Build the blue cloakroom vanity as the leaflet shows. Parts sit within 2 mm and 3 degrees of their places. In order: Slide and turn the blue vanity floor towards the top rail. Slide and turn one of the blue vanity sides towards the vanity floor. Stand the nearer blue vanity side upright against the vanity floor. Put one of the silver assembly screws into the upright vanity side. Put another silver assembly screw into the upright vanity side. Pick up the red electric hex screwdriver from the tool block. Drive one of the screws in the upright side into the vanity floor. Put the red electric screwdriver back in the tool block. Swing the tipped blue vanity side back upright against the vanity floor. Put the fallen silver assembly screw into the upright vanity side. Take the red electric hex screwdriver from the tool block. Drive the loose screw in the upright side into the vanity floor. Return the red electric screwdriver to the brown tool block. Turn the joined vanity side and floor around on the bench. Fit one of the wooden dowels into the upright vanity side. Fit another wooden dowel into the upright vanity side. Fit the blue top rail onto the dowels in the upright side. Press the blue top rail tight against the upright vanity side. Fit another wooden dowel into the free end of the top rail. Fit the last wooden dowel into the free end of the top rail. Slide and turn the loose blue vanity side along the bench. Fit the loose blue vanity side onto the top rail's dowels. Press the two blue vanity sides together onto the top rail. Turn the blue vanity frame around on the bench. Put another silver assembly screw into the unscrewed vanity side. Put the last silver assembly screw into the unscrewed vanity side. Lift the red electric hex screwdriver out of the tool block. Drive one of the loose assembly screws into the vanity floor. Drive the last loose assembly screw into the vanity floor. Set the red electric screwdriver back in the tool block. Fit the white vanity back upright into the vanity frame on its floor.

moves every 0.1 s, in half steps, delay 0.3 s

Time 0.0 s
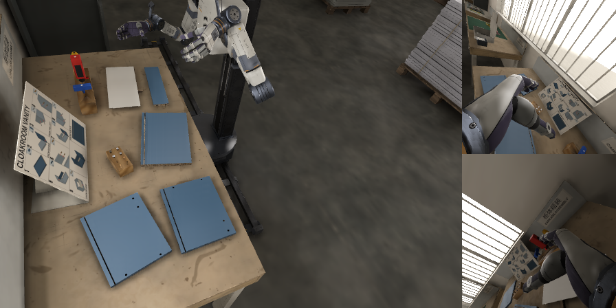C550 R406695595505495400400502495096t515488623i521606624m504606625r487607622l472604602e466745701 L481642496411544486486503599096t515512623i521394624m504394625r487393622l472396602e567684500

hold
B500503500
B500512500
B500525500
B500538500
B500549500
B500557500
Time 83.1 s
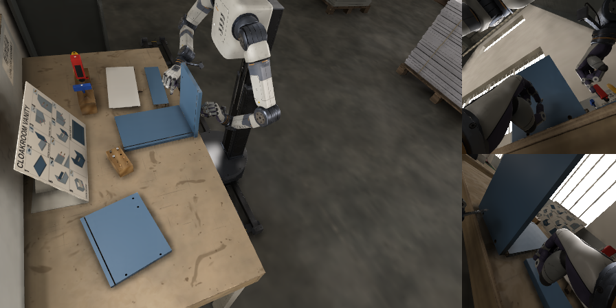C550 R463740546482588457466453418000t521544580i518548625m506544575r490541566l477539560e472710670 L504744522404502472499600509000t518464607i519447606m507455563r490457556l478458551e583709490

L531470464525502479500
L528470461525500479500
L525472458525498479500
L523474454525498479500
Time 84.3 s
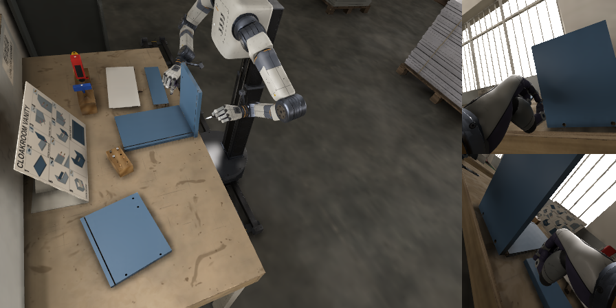C550 R463740546482588457466453418000t521544580i518548625m506544575r490541566l477539560e472710670 L518730496417555485538573557000t518464607i519447606m507455563r490457556l478458551e590669460

L485488439525486484500
L481490436525484484500
L476492437524482485500
L475492438522482486500
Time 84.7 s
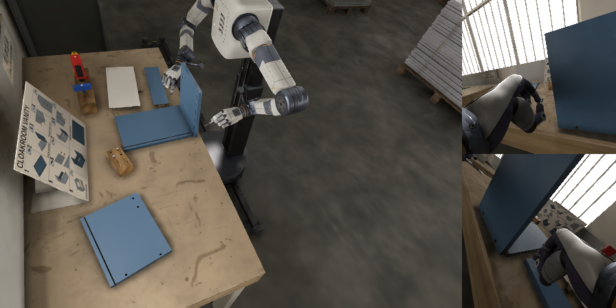C550 R463740546482588457466453418000t521544580i518548625m506544575r490541566l477539560e472710670 L517727484426567490541557572000t518464607i519447606m507455563r490457556l478458551e583654452

Re502500499 L477496453517486489500e483450492
Re493494500 L485498469512492493500e501468502
Re493496500 L489498479507494496500e513482506
L491498482507494496500e518482505
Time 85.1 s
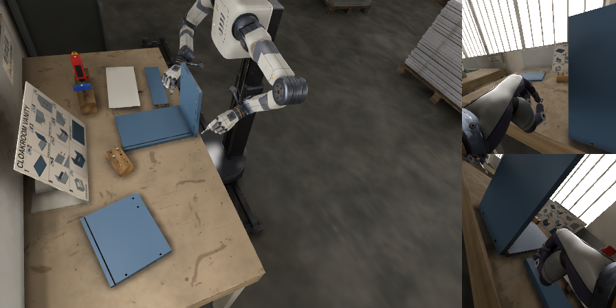C550 R463740546482588457466453418000t521544580i518548625m506544575r490541566l477539560e472710670 L512726472434575493537541584000t518464607i519447606m507455563r490457556l478458551e577641449

L489498483507494496500e515484505
L488498481507496496500e514486508
L482500476508494495500
L470500460515488493500
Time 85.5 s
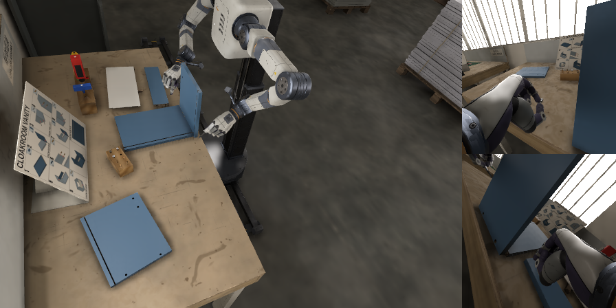C550 R463740546482588457466453418000t521544580i518548625m506544575r490541566l477539560e472709670 L511726469437577494534535587000t518464607i519447606m507455563r490457556l478458551e580637450

L459500446522484491500
L446498437526482488500
L441500438526484488500t500493496i501503499
L436502441526484488500t499495497i500502500m500500501
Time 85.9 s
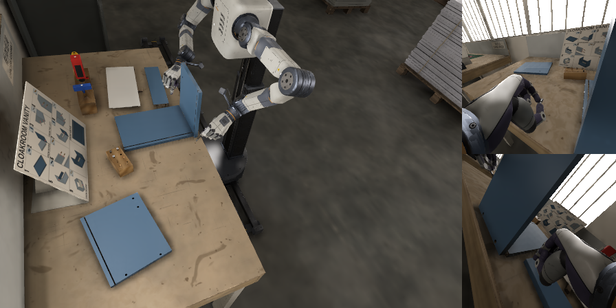C550 R463740546482588457466453418000t521544580i518548625m506544575r490541566l477539560e471710670 L505727461441580498529524592000t518464607i519447606m507455563r490457556l478458551e582634451

L434502440526484488500m500501502r500501501l501500501
L428502446526484488500
L424502451526486488500m500501502r500501502l501501502
L418504457527490487500
